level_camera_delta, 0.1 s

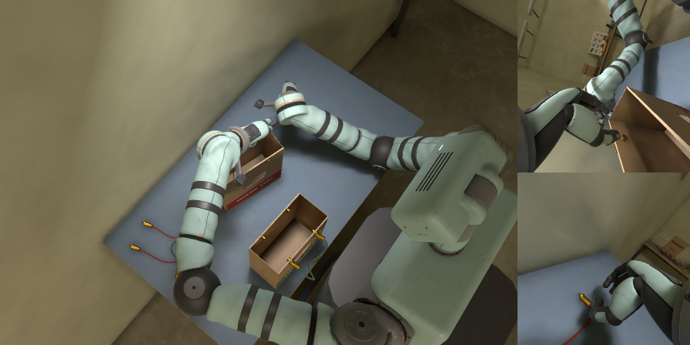R 67 1251 757, -23 96 15, 35 -6 94, 11, tips 14 23 90, 14 56 91, 5 37 62. L -2 1093 564, -3 92 40, -81 21 -55, 31, tips 13 -17 105, 17 -62 106, 4 -61 105. Base. Camera 1310, 0 92 39, 100 0 0

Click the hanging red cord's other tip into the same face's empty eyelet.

R497508503495516501501t500500500i500501500m500500499 L500500500500500500501t500501500i500500500m500500500
